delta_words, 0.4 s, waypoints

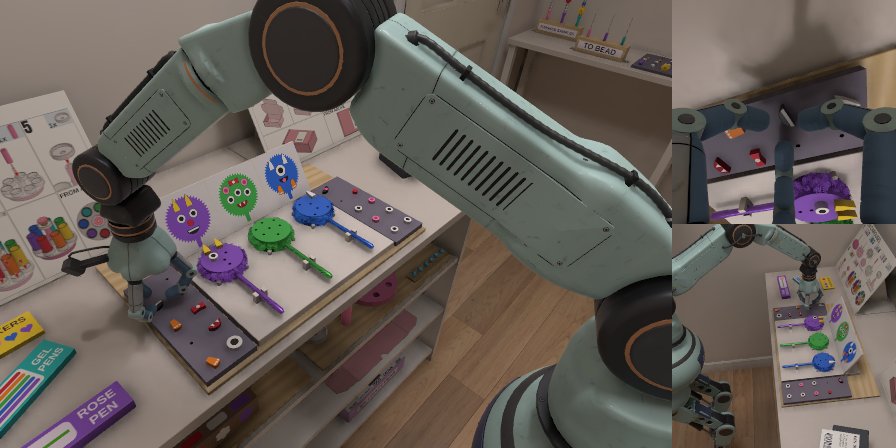R -266 568 499, 1 100 0, 3 0 100, 28, tips 0 -22 132, 19 11 132, -19 11 132. Base. Camera 606, 3 62 78, 100 -4 0

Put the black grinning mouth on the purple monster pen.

R down 17 away 1 tipaway 0 close 13t500508500i494497500m506496500 B500500500
